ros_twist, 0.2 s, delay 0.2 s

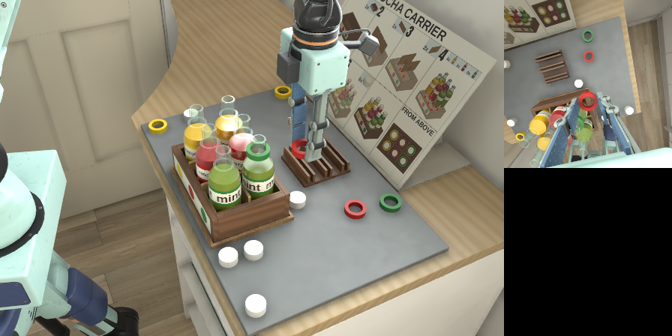R 522 75 202, 0 0 -100, 31 -95 0, 40. Base. Camera 355 -557 738, 9 73 -68, 99 -12 0

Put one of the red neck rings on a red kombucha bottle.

twist: {linear: {x: -0.166, y: 0.133, z: 0.056}, angular: {x: -0.02, y: 0.01, z: 0.04}}
gripper: {position: 0.030}
cmd_vel: {linear: {x: 0.000, y: 0.000}, angular: {z: 0.00}}
